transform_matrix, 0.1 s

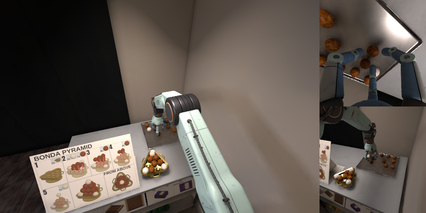R 613 -108 60, -1 0 -100, 6 100 0, 48, tips 0 -32 146, 28 16 147, -27 16 146. Base. Camera 49 170 739, 72 -37 -59, -46 -89 0
matrix: -0.998 0.065 -0.006 0.613 0.065 0.998 -0.001 -0.108 0.006 -0.002 -1.000 0.060; gripper: 0.048; thumb: 0.000 -0.032 0.146; index: 0.028 0.016 0.147; middle: -0.027 0.016 0.146
base: 0.000 0.000 0.000

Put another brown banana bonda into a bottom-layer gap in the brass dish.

matrix: -0.998 0.066 -0.004 0.613 0.066 0.998 -0.002 -0.108 0.003 -0.002 -1.000 0.059; gripper: 0.046; thumb: 0.000 -0.030 0.146; index: 0.025 0.014 0.147; middle: -0.025 0.015 0.146
